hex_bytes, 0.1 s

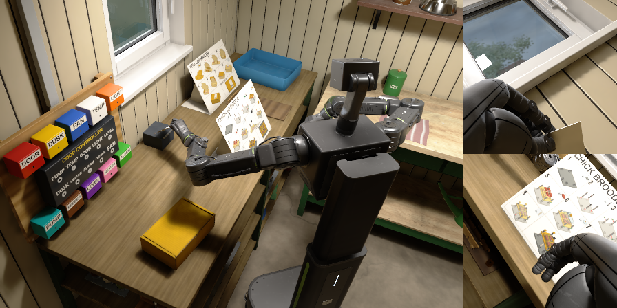R 428 1049 1430, -9 100 0, -100 -9 4, 44, tips 13 11 104, 20 67 105, 5 68 105, -8 34 56, -18 33 50. L -201 1057 1462, -55 50 67, 31 87 -39, 0, tips 13 -34 104, 20 -43 105, 5 -45 105, -9 -34 50, -18 -34 45. Base. Camera 1210, 4 64 77, 100 -6 0

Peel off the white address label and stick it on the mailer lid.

80080080080080080074380080080080080080080080080080080080080080080080A8377127EA82B80BFEC800800800800800800800800800800800800800800800800800800
